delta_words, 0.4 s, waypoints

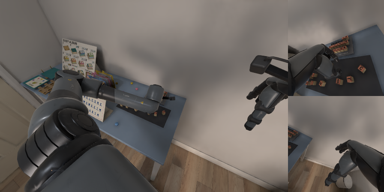R 294 239 181, 0 100 0, 65 0 76, 96, tips 17 -13 122, 29 106 123, 6 107 125, -18 107 121. L 67 549 468, 0 100 0, 2 0 -100, 12, tips 16 -26 124, 25 -66 125, 6 -44 74, -13 -40 66. Camera 621, 0 72 70, 100 0 0

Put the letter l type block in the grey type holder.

R right 0 L right 6 down 12 near 43 ccw 2 tipleft 1 close 1t500500500i500500500m500500499r500500499
